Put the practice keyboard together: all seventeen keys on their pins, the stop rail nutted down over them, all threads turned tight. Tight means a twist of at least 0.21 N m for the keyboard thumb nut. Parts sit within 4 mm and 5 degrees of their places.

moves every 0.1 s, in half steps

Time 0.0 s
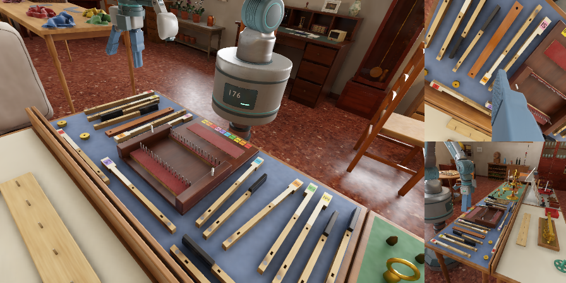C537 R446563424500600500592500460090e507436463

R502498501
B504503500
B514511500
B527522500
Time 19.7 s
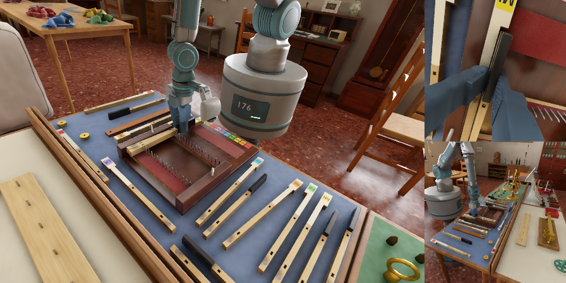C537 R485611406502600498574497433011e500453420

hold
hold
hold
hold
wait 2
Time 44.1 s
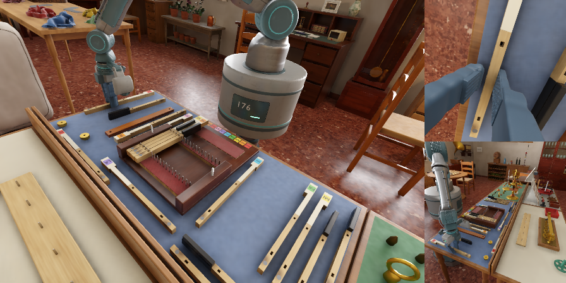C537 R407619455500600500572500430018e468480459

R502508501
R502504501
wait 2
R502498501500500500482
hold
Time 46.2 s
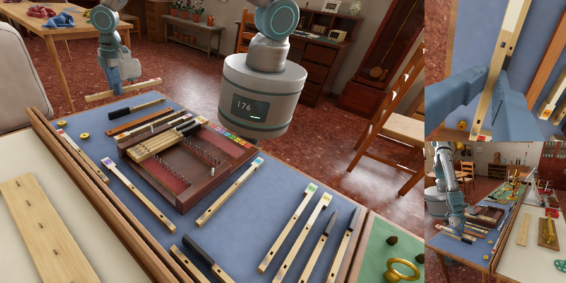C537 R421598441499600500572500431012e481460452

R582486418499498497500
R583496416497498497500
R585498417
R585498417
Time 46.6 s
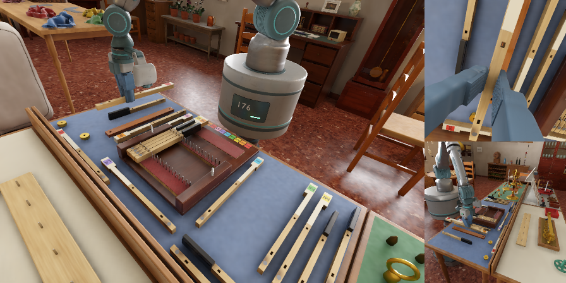C537 R437597425500600499573499431012e489453442

R585498417498498499500
R583498416
R582498418
R582498418
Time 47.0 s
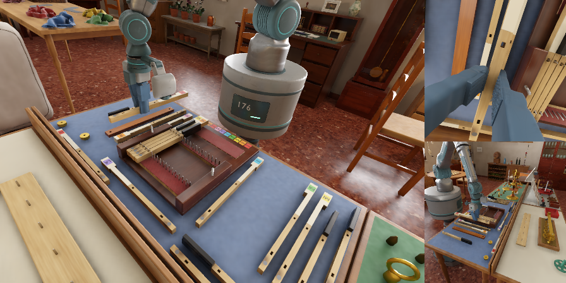C537 R453597408500600499573499432012e497450432

R583498416497498497500
R583500416
R581508420
R573524429
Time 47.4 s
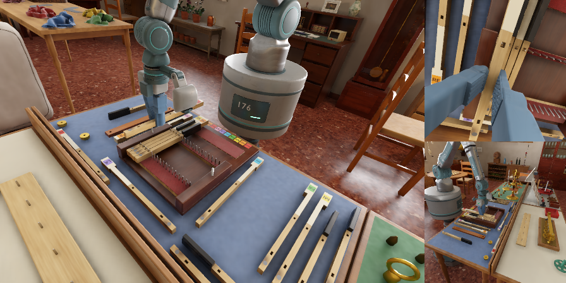C537 R468597394501600499574498432012e505449421

R561538442
R539536462
R520522480
R507508494
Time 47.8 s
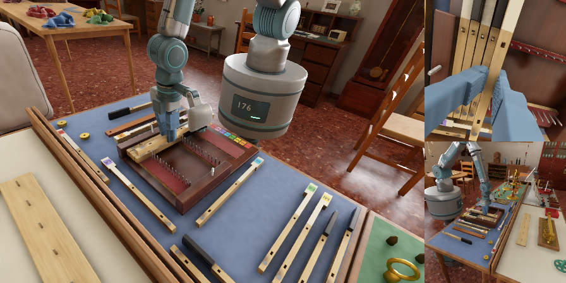C537 R478604383502600499574498433012e507453413

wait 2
R502498501
hold
R502500501
R502504501
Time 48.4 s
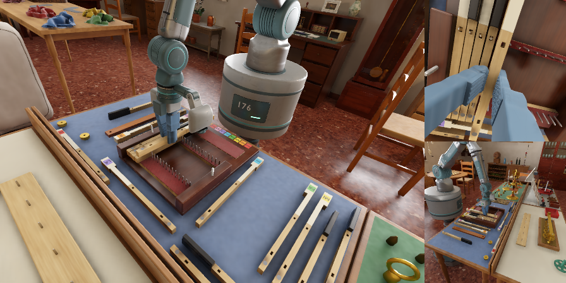C537 R478605383502600498574497433012e506454412

R502508501
R502512501
R502512501
R502514501
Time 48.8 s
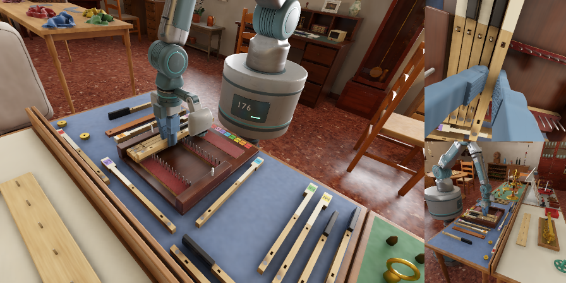C537 R478608383502600498574497433012e505456411

R502514501
R502514501
R502508501
hold
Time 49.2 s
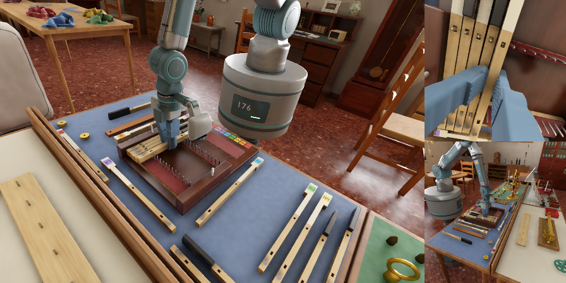C537 R478611383502600498574498433012e504458410

hold
R502500501498498499510
R502500501498498499505
R502500501500500500500
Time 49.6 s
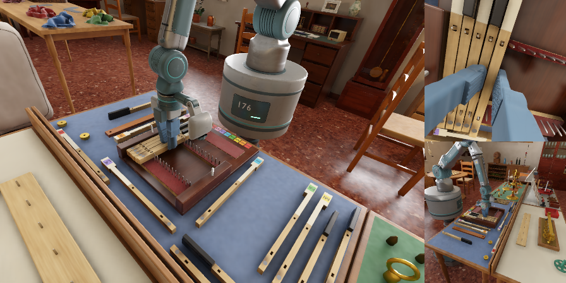C537 R479610382502600498574497433019e504458410

hold
hold
hold
R504494500
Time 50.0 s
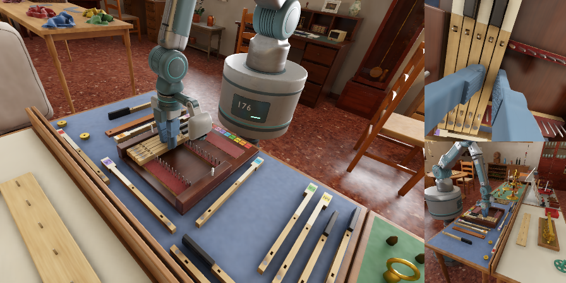C537 R478610383502600498574498433016e504458410

R505482498
R504456500
R498436505
R485434520
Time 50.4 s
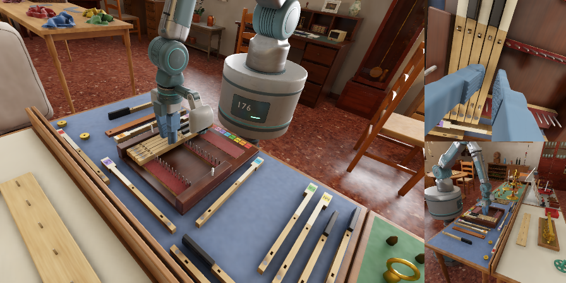C537 R478603383502600498574497433017e507453413

R471450535
R452472555502500501500
R438488571
R428500580503500503500
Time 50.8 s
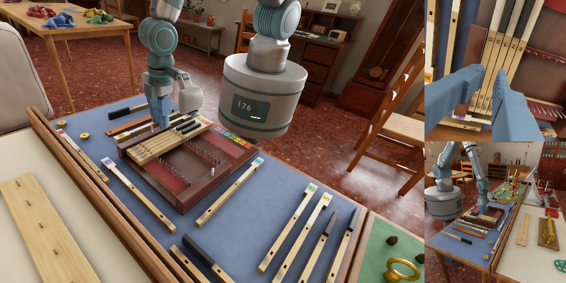C537 R469597392502600498574498433017e505449422

R431510577
R445528561503500503500
R461546544
R481558524
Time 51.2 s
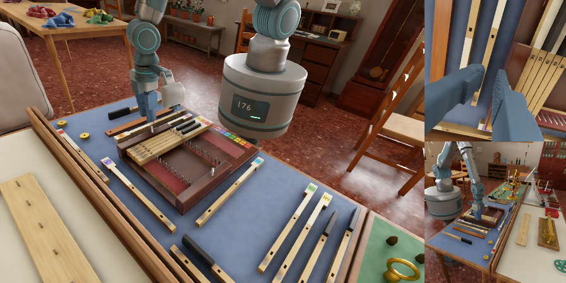C537 R458602405501600499574499433017e496453428

R493558510
R499540502
R502520501
hold
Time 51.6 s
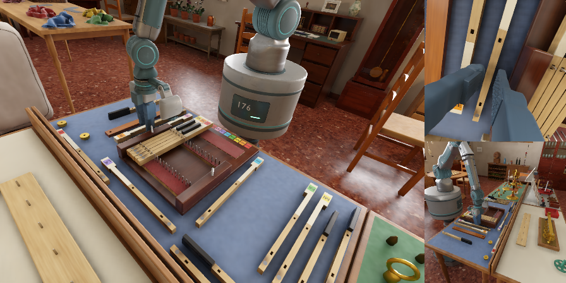C537 R456611406500600500574500433017e490459426

R504500502
hold
hold
R502506501
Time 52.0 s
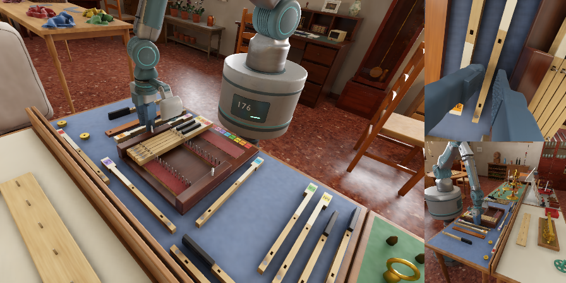C537 R456612406500600500574500433017e490460426

R502514501
R501524503
R501526503
R500528504
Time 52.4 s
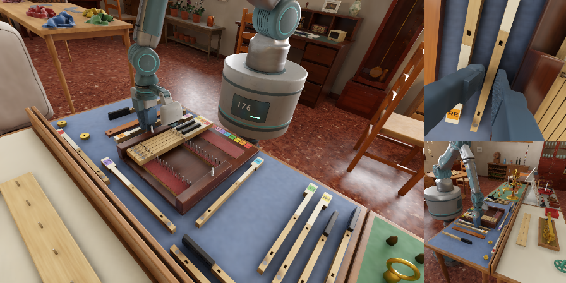C537 R456616406500600500574500433017e488463425

R498522504
R498516504
R499508502
hold
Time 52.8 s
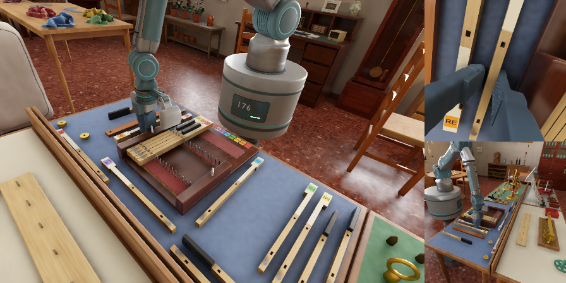C537 R456620407500600500574500433017e486466424

hold
R502500501500500500483
hold
hold
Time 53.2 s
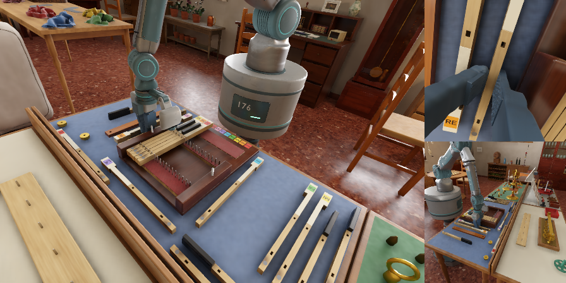C537 R456620407500600500574500433011e486466424

hold
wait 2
R502492501
R502480501
R504454502
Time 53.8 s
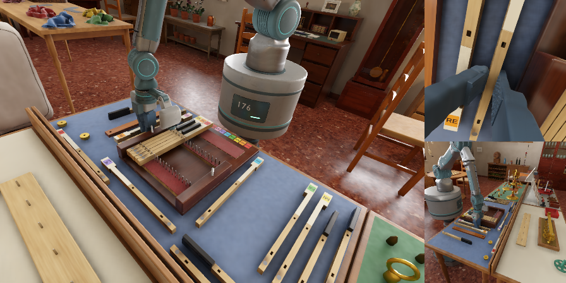C537 R456619407500600500574500433011e486465424

R504428500
R504410500
R506410496
R518426484
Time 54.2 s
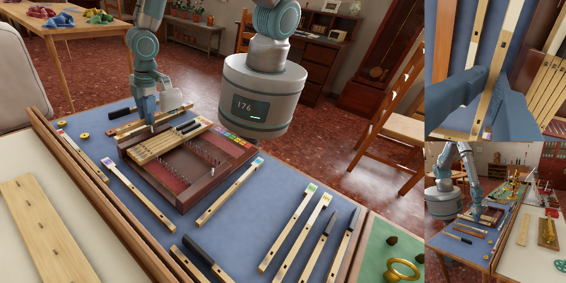C537 R456603406500600500574500433011e494454428

R532448468
R552472447
R568488431499500497500
R578502423497500497500
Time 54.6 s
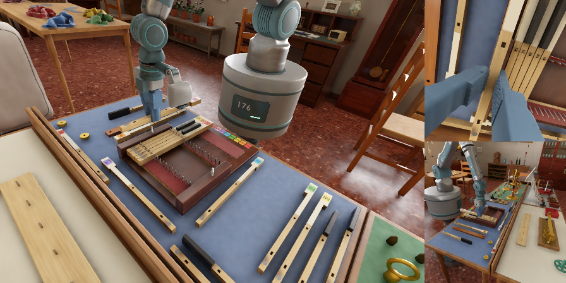C537 R465597397500600500574500433011e503449424

R578510423
R570526430496500498500
R556538442496500498500
R537536466
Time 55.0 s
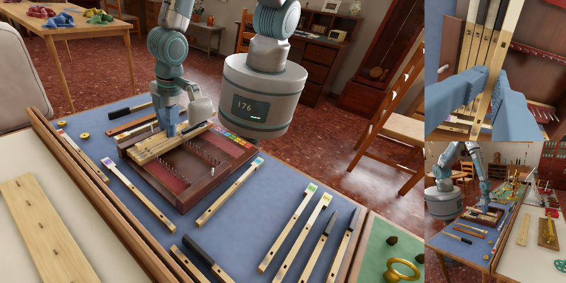C537 R479602383501600499574498433011e508451414

R518522484
R508506497498500499500
R503500499
hold
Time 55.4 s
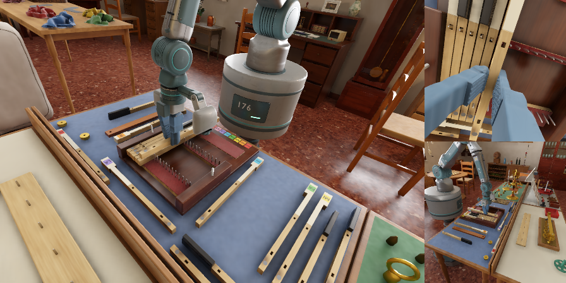C537 R481605381502600498574497433011e508453411

hold
hold
R502502501
R502506501
R502510501
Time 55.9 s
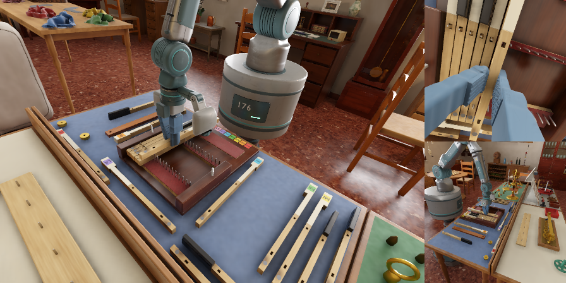C537 R481606381502600498574497433011e507454411

R502512501
R502514501
R502514501
R502514501
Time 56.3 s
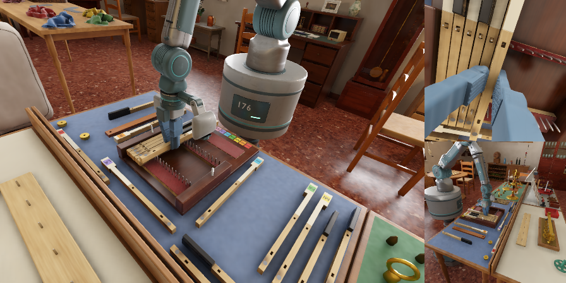C537 R481609381502600498574497433011e506457409

R502512501
hold
hold
R502498501
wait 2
R502498501500500500510
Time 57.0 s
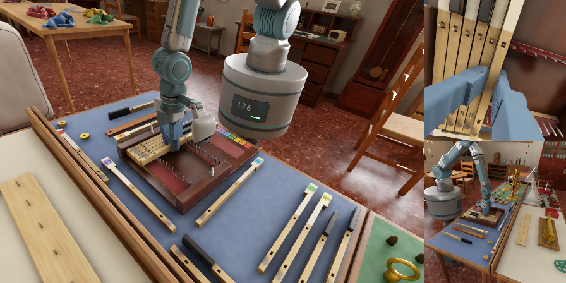C537 R481611381502600498574497433011e505458409

R502498501500500500507
hold
hold
hold
hold
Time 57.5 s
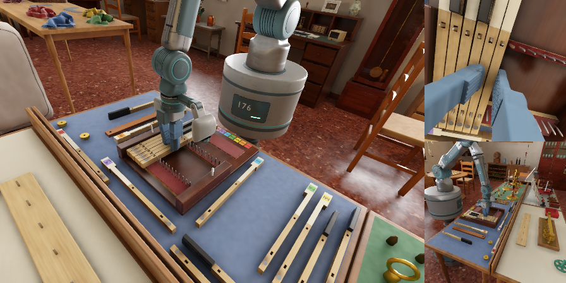C537 R481610380502600498574497433017e505458409

R503494499
R504480500
R505456498
R511434496500500500496
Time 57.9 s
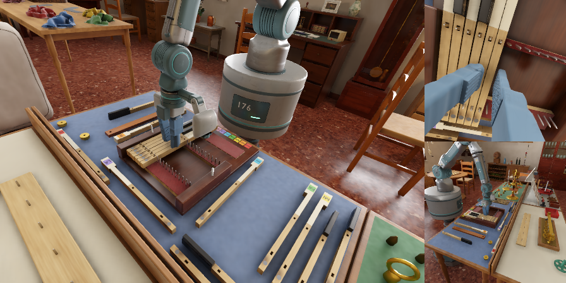C537 R481605380502600498574497433018e507455410

R526436485
R543452473
R566474455
R582488442
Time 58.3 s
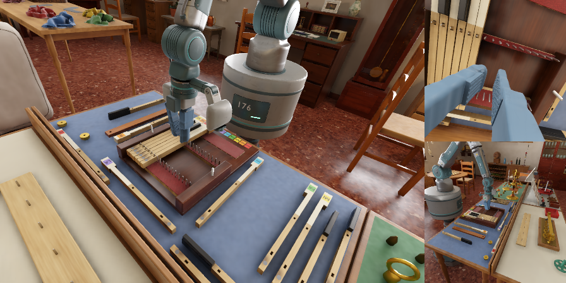C537 R491597373502600498574498433014e516448411

R592496436
R595498435
R595498435
R595498435
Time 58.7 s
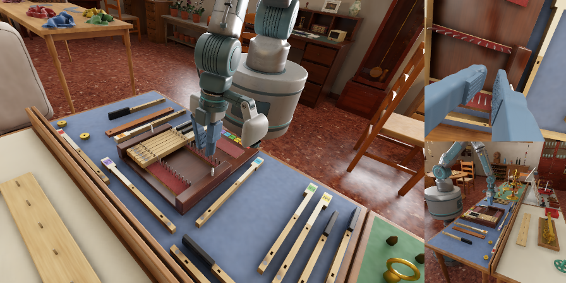C537 R509597360501600499574498433014e527448403

R595498435
R595498435500500500500
R595498433
R595498435
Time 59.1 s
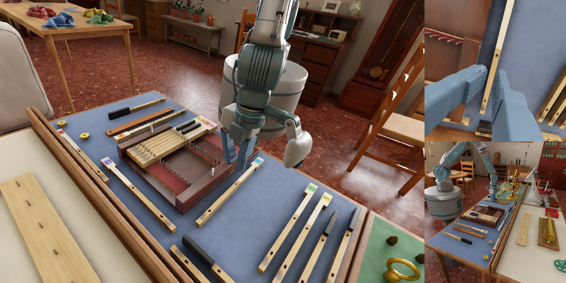C537 R528597347501600500574499433014e539450396

R595498435
R594498436
R595498435
R593498434
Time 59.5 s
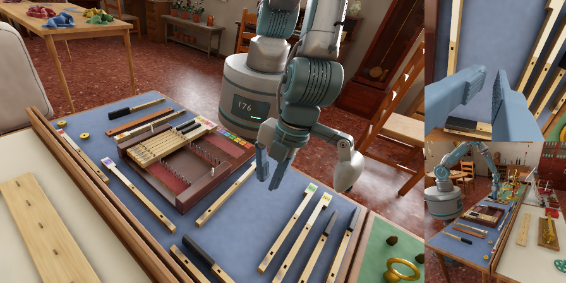C537 R547597334501600499574499433014e551454390

R593498434500498500500
R592498436
R592502436
R592508436
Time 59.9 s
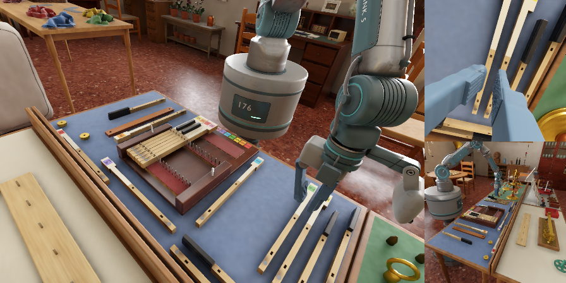C537 R566597320500600500574500433014e562460384

R588526439
R582542442
R573556449
R561558457
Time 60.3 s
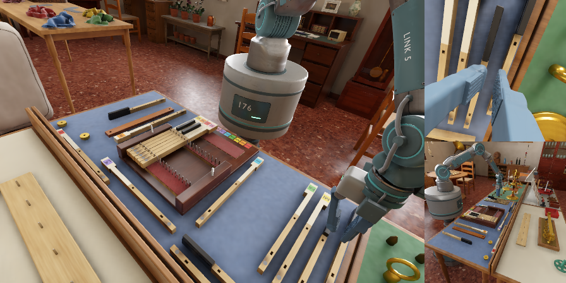C537 R581605310500600500574500433014e572472377

R540544474498500499500
R519524487
hold
R500498500
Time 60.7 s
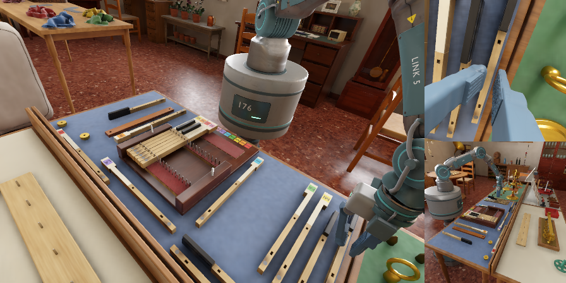C537 R586612306500600500574500433014e575480374

hold
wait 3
R497496503
hold
R497496503
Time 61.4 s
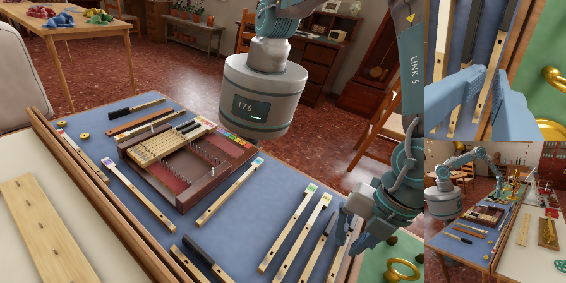C537 R586612306500600500574500433014e575480374

hold
hold
R499506502
R499514502
R498524504
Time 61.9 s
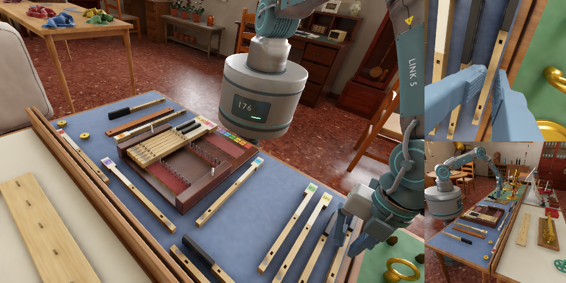C537 R586613306500600500574500433014e575481373

R498526504
R498526505
R496522505
R496516505
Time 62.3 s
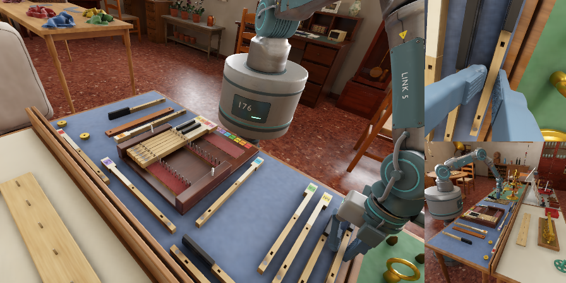C537 R586619306500600500574500433014e575484372

R498510504
hold
hold
R499500502500500500486
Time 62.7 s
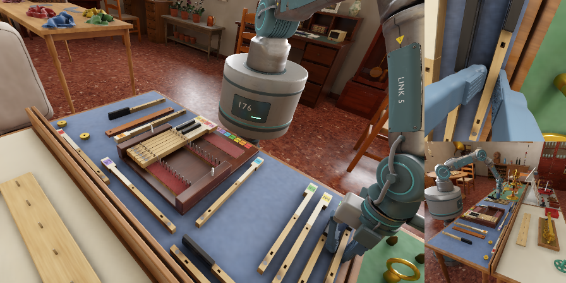C537 R585620307500600500574500433014e575485371

hold
hold
hold
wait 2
R499490502
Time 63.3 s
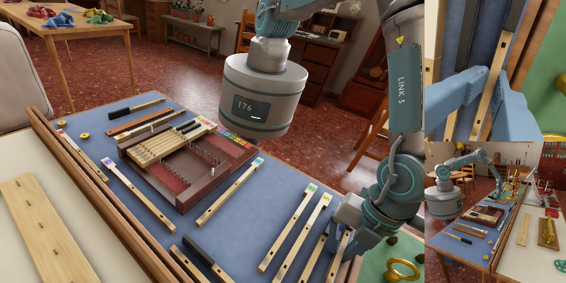C537 R585620307500600500574500433011e575486371

R499478502
R495450507
R485424513
R467408525
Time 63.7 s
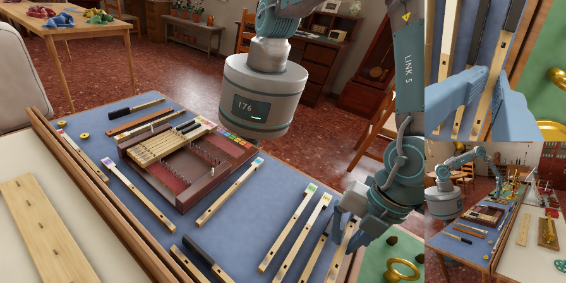C537 R584610308500600499574500433011e574479374

R447410540
R426428555
R413448564
R406474568
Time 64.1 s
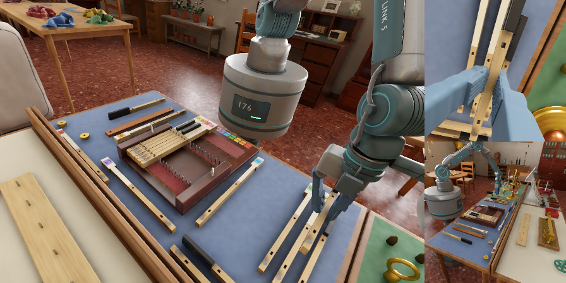C537 R569597318501600499574499433011e566463382

R404488569500502500500
R403498571
R403496571
R403496571
